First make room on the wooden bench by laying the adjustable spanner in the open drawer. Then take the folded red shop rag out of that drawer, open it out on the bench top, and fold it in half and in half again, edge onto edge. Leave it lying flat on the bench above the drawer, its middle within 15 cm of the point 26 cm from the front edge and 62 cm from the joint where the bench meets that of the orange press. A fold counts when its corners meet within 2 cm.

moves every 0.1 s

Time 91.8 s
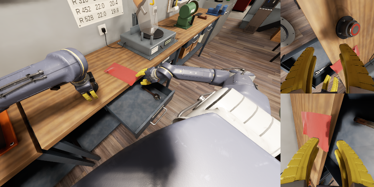C552 R501634389437564543552577463047e621592339 L435603335482593533454462580067e371567277

R493507504
R485513510
R481516512500500499500
R482517511e479521506
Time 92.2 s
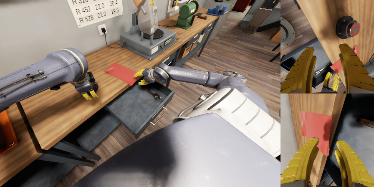C552 R496639393437564543553576463047e616599340 L435603335482593533454462580067e371567277

R485515510e483517505 L500500500
R487513509500501500460e485515503
R492507505500501500460
R497500502500500500460
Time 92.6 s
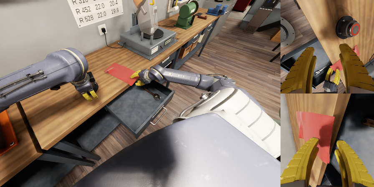C552 R491644396437565544553576463047e609605342 L435603335482593533454462580067e371567277

R500497500
R501497500
R501497500500500500461
R500497499
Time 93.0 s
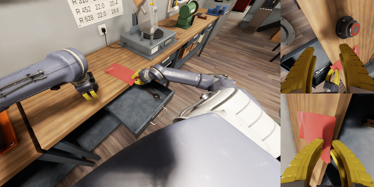C552 R491643396437565543553576463013e610604342 L435603335482593533454462580067e371567277

hold
hold
hold
R501501500
